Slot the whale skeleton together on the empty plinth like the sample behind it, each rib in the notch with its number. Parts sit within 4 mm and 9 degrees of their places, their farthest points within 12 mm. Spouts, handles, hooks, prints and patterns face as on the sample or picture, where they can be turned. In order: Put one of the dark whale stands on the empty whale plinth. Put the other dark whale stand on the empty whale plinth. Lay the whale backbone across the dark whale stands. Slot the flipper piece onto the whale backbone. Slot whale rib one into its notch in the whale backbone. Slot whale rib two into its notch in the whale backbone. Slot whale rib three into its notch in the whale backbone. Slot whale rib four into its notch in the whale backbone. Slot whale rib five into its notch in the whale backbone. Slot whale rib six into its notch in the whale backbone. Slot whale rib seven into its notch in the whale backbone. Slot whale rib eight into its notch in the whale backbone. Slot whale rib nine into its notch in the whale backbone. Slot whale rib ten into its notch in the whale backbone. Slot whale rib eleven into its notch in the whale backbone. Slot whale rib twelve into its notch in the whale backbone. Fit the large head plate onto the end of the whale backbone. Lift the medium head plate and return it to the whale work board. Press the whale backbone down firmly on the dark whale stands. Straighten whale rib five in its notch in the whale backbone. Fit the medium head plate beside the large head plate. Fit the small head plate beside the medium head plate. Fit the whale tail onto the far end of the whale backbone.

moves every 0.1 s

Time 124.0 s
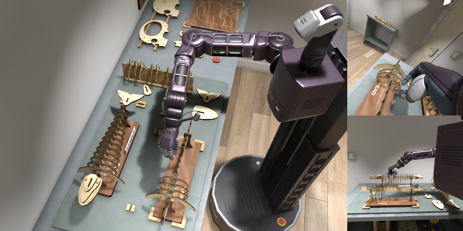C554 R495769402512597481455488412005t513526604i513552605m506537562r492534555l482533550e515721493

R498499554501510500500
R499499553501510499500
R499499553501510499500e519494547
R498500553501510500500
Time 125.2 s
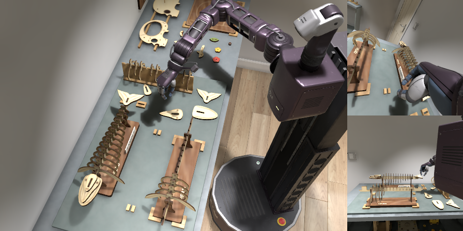C554 R489768470503598480419491443005t513526604i513552605m506537562r492534555l482533550e546718542

R482501550501516500500e521495514
R477501547501517500500
R474501546500518500500
R471502544500519500500
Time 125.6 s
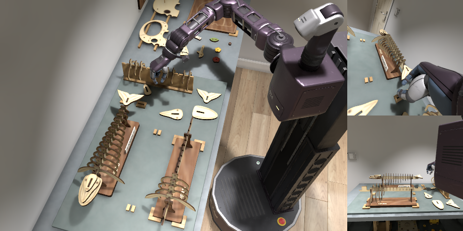C554 R479769490498598480407491465005t513526604i513552605m506537562r492534555l482533550e553717547

R469502544501519500500
R468502542501519500500
R468502542500520501500
R468502542500520501500
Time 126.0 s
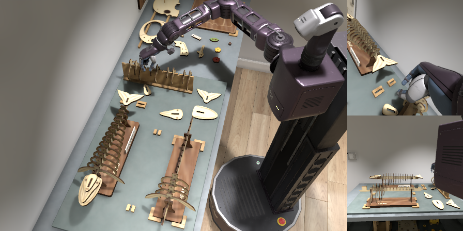C554 R465770508493598481401491492005t513526604i513552605m506537562r492534555l482533550e552717546

R468502542501520501500
R468502542501520500500e482500489
R468502541501520500500e482499487
R470505537501518501500
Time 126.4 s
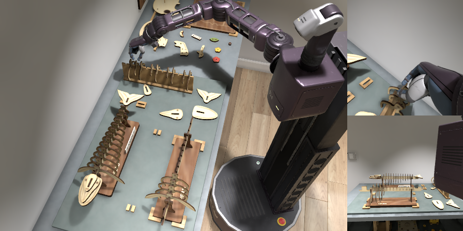C554 R452771527488598484402492520005t513526604i513552605m506537562r492534555l482533550e546718542

R475510531501515501500
R485518519501510501500
R494524507
R499523500
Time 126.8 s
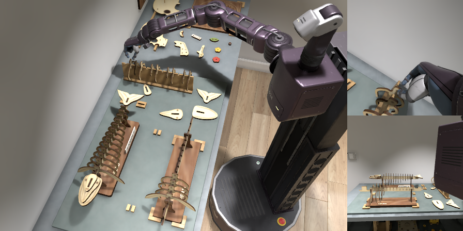C554 R446778534486598486405491531005t513526604i513552605m506537562r492534555l482533550e540721537

R500516499500500500500
R501508499
hold
R501500498
hold
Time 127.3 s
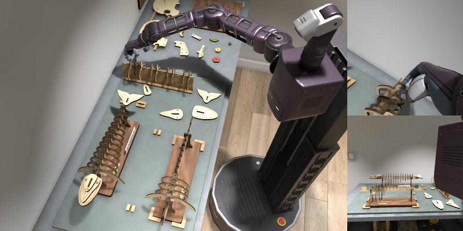C554 R446783534486598486405491531005t513526604i513552605m506537562r492534555l482533550e539723536

Rt500504500i501496500
R500500499
R500501499i501496500
R500501499t500504500i500496500
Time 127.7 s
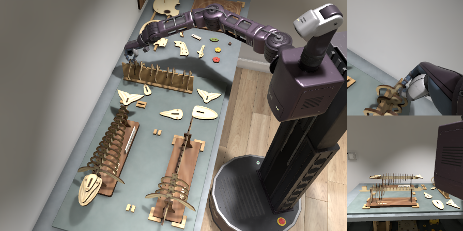C554 R445784534486598486405491531000t513530604i514548605m506537562r492534555l482533550e538724535

Ri500496500
Rt500504500i500496500
Rt499500500
Rt500504498i501495498
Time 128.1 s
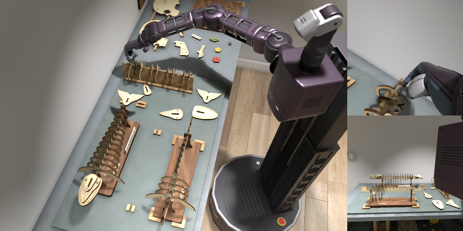C554 R445784534486598486405491531000t513531605i514546606m506537562r492534555l482533550e538724535

R501498499t501509497i502491496m500500497r500500498l500500498
R501493499t502512496i502490496l501500498
R501486499r500500497
R502476499m500500497l501501498
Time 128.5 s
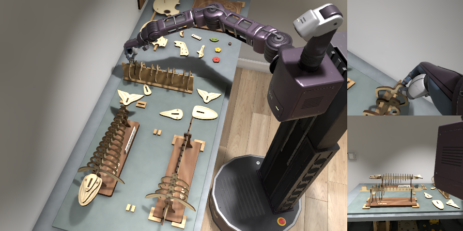C554 R445781534486598486405491531000t513533604i514545605m506537559r492534553l482533548e539723536

R502467499i501490496r500500498
R502457499m500500497r500500498l500500498
R502450497e505480506
R508451489500496500500m500500497r500500498l500500498
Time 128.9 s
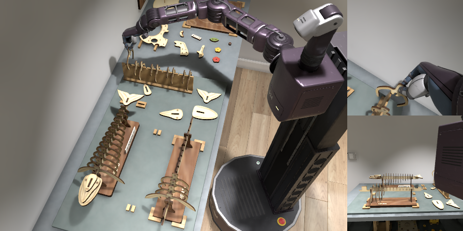C554 R446762533486598486405491531000t513533604i514545605m506537556r492534551l482533546e541716538

R516459479500491500500
R525475468500486500500m500500498r500500498l500501498
R531490460500482500500
R534498456500480500500m500501499r500501498
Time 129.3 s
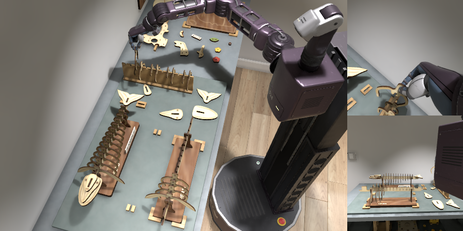C554 R456753520489598484401490510000t513533604i514545605m506537554r492534549l482534544e548713543

R534500455500480500500
R534501454500480499500
R534501454499480499500
R534501454499480499500
